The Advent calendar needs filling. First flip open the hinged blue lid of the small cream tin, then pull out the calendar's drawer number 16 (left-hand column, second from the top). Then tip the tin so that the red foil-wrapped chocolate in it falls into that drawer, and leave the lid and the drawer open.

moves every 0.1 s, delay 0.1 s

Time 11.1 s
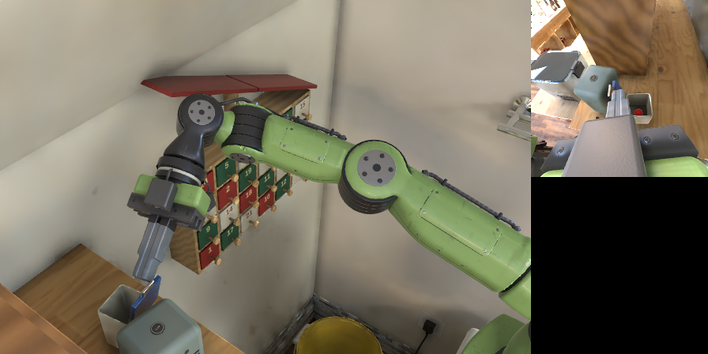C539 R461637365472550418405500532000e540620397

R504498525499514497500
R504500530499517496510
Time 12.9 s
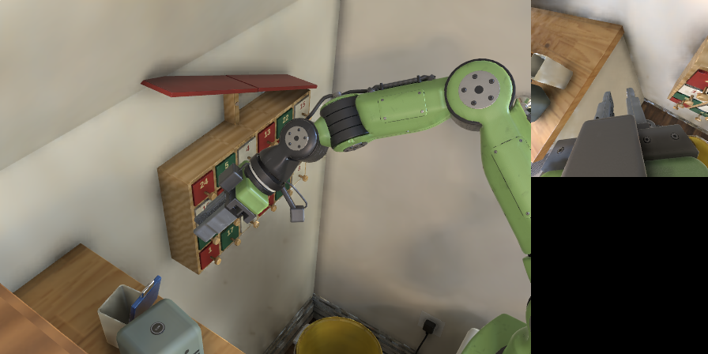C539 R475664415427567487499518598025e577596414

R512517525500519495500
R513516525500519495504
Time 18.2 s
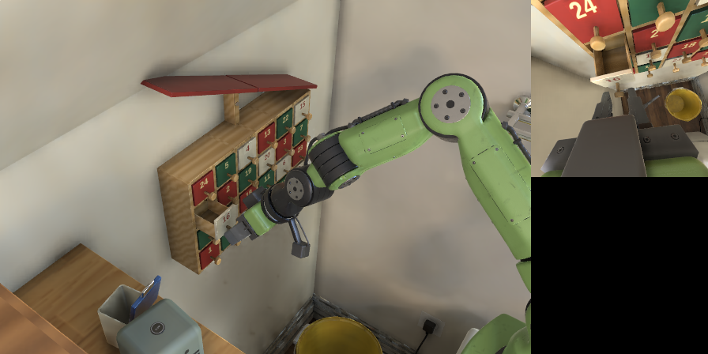C539 R488688436444578528559514580030e570601414

R504477479501490502500
R496481477501484503508
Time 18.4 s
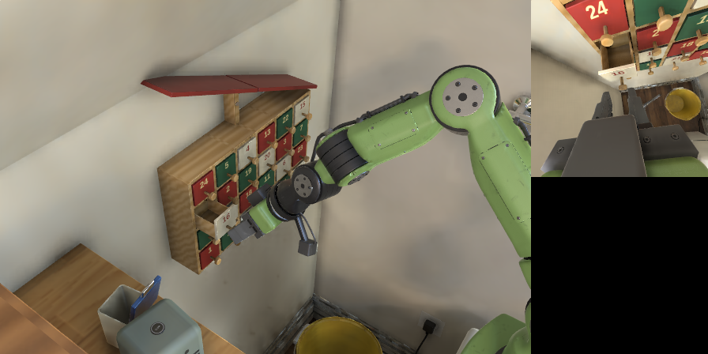C539 R489684433442578526555514582030e572599413

R490486478501482503500
R487489480501481503504
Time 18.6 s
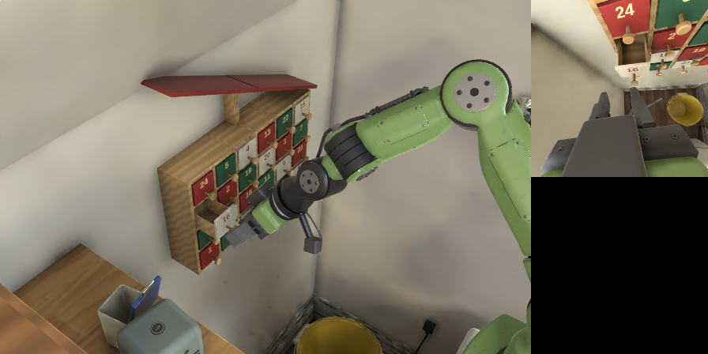C539 R487680427437576517541514590038e575596412

R487490480501481503500
R488490480501481503503
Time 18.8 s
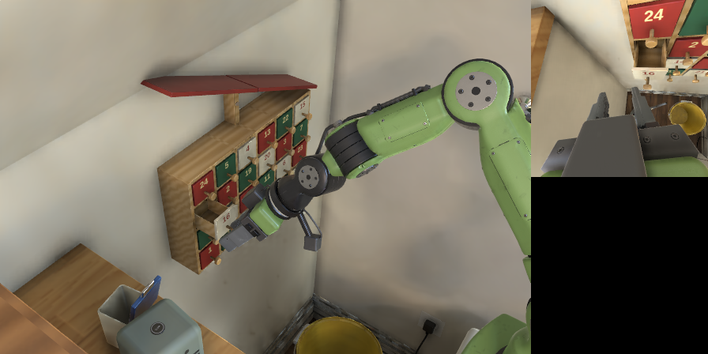C539 R484678423434574509528514595042e576596413

R488490479501481503500
R488489479501481503504
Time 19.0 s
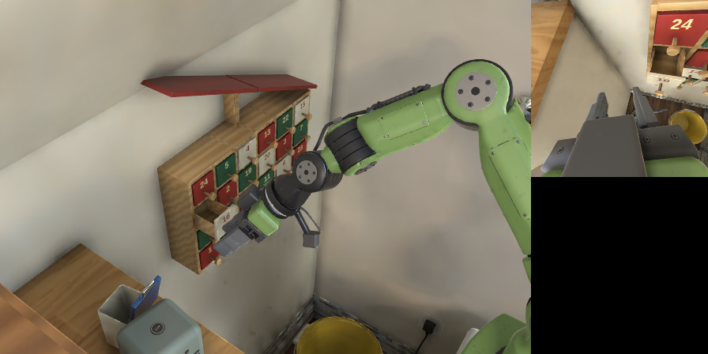C539 R482677419432573502518514597045e576597413

R488489479501481503500e498509506
R489489479501481503504e497510506
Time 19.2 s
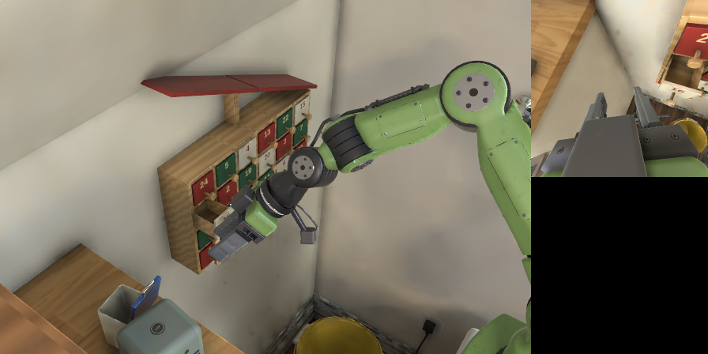C539 R479675415431572493504513599049e575598414

R489490479500481503500e494509504
R489489479500481503504
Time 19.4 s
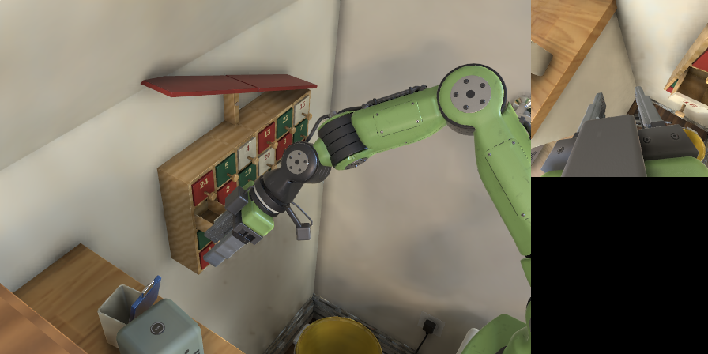C539 R477673411431571484490512599053e575600415

R489490479501481503500
R490490479501481504503
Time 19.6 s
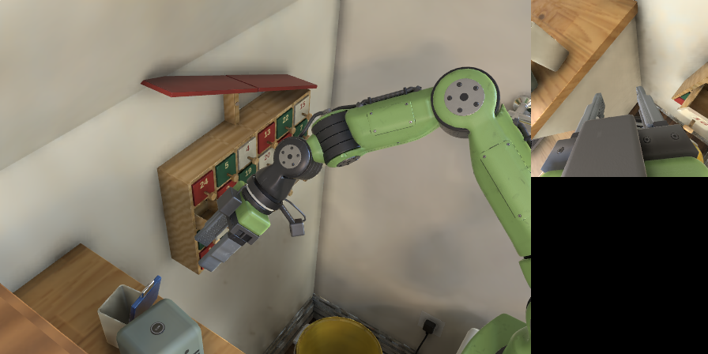C539 R474671406433569475476512596057e573601415

R490490479501481504500
R490490480501482503504
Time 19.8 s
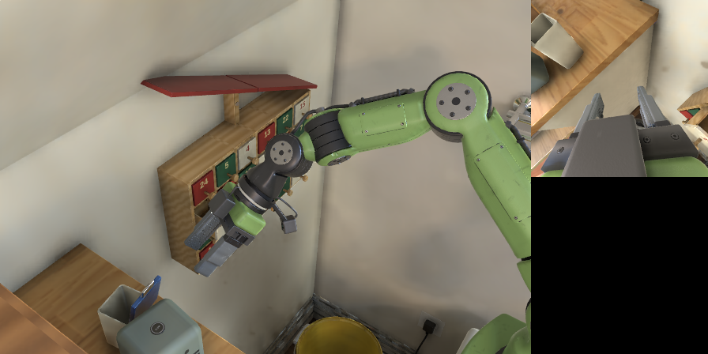C539 R472669402435568466463510592060e571603415

R490490480501482503500
R491490480501481503504
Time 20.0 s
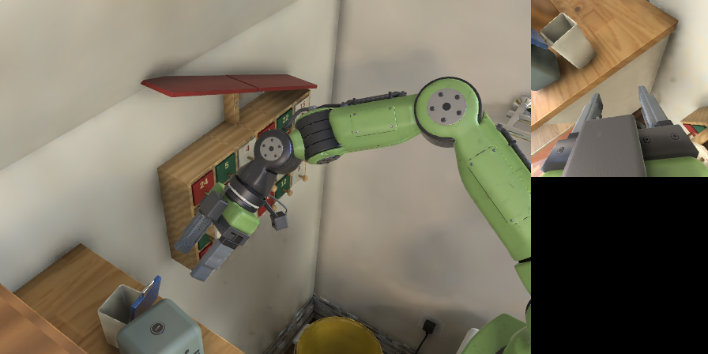C539 R470667398439567458450509586064e568605415

R491489480501481503500
R491490480501481503504
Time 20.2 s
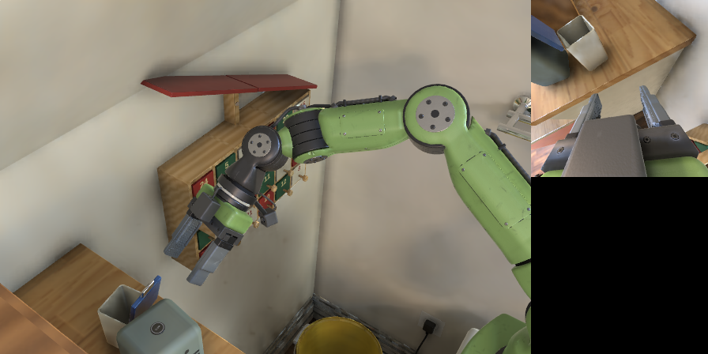C539 R467665394444566450438507579068e564607414

R491490480501481503500
R491490480501482503503
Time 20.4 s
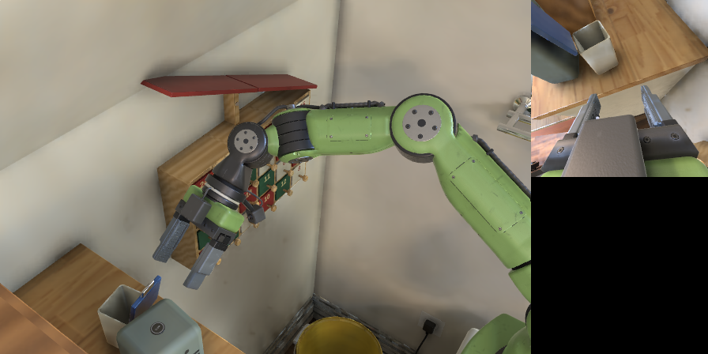C539 R465663389450565443428505569072e559610412

R491490480501482503500
R493491484501484503500
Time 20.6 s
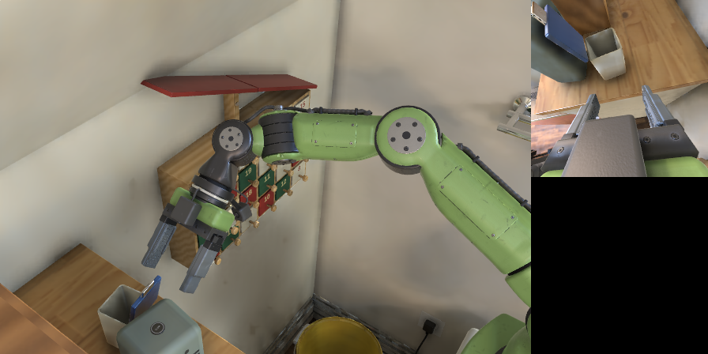C539 R463661384458565436417502556075e551615408

R496494488501488502500
R499496493500494501500
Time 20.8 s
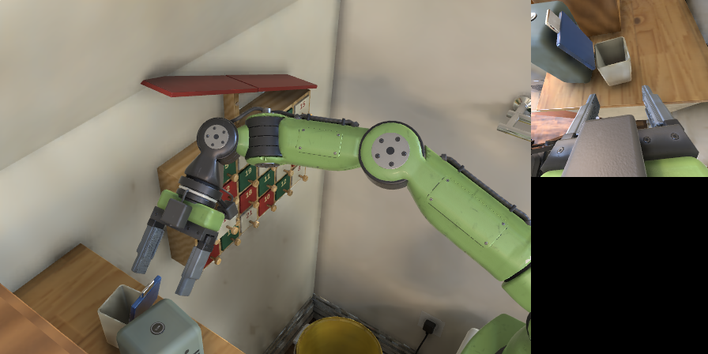C539 R461660382463565434413501550075e548617406

R501497497500498501500
R502498500500499501503
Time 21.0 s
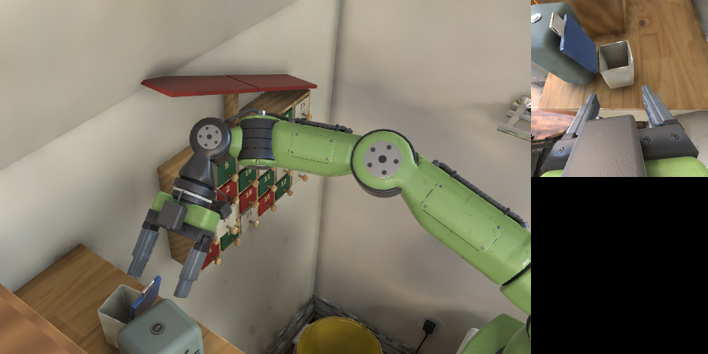C539 R461660381465565432412500547075e545619404

hold
hold
